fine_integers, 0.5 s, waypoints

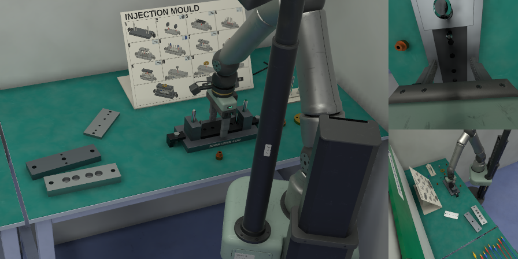R 367 267 35, 0 1 -100, 87 49 0, 69. Base. Camera -1151 245 1173, 79 5 -61, 11 -99 7
36665,26684,3520,-15896,-27065,-103,6924,0,0,0

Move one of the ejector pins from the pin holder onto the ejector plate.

36665,26684,7020,-15719,-27180,-90,6987,-13,27,1
